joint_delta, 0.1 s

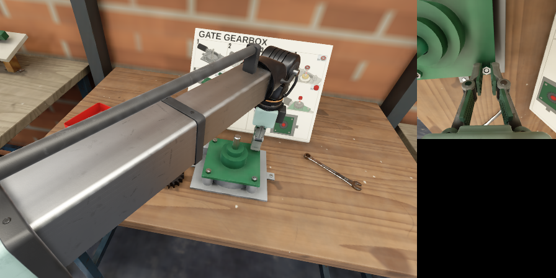R joints -1 89 173 173 0 -89 -117, 854 11 66, 0 0 -100, 88 47 0, 12. Torso joints 682. Base. Camera 384 -172 512, 59 44 -68, 64 -76 6

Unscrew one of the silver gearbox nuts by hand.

R501500499499500504124488 B500500500
